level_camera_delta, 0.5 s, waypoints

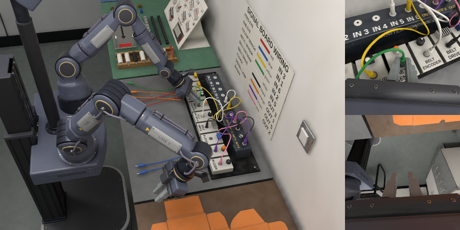R -17 1078 637, -55 82 -12, 21 0 -98, 22. L 155 1257 1262, 69 70 -18, -25 0 -97, 10. Base. Camera 1328, 2 73 68, 100 -3 0

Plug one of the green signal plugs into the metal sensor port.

L500513500500500500490 B500500500
